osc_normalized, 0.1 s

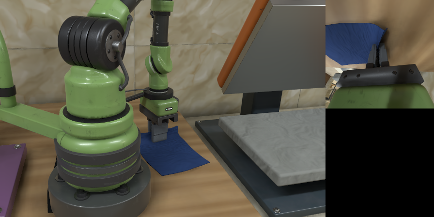R 237 24 15, 0 0 -100, 49 87 0, 5. Camera -359 -327 369, 80 46 -38, 50 -86 3

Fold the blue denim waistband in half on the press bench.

[-0.017, -0.024, 0.082, 0.000, 0.000, 0.000, 0.99]
